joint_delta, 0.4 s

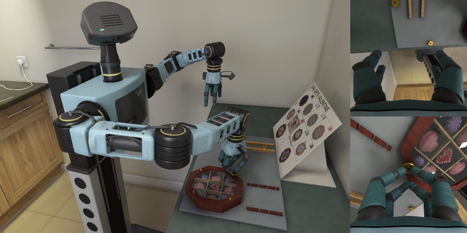R joints 88 0 -96 71 -87 81 31, 456 85 69, -4 6 -100, -76 -65 0, 7, tips 18 -12 128, 19 11 128, -19 4 130, -19 -5 130. L joints 108 94 -85 130 -76 108 -52, 320 360 224, 0 0 -100, 0 -100 0, 106, tips 19 61 131, 19 -61 131, -19 -61 131, -19 61 131. Torso joints 690. Base. Camera 544 -682 662, -33 83 -44, 94 35 -4

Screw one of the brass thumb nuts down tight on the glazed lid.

R494497491487487470865493t500524486i500464474m500463467r500537467 L500498500496500501499501t500500500i500500500m500500500r500500500 T499 B500500500
